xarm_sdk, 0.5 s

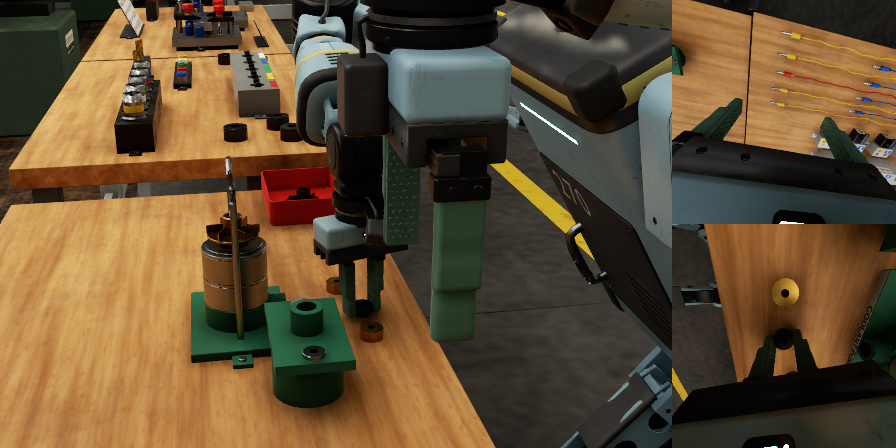R 363 -103 18, -1 0 -100, 96 29 -1, 25. L 420 458 327, 0 0 -100, 0 100 0, 110. Base. Camera 520 867 516, -12 -92 -37, -99 13 -1
right.set_servo_cartesian([362.9, -103.4, 17.7, -179.4, -0.3, 107.0])
right.set_gripper_position(192)
left.set_servo_cartesian([419.5, 457.7, 326.7, 180.0, 0.0, -179.9])
left.set_gripper_position(850)
base.move(0.0, 0.0, 0.0)

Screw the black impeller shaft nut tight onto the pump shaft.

right.set_servo_cartesian([410.4, -101.5, 97.8, -179.9, -0.7, 142.6])
right.set_gripper_position(121)
left.set_servo_cartesian([419.4, 457.7, 326.8, 180.0, 0.0, -179.9])
base.move(0.0, 0.1, 0.0)
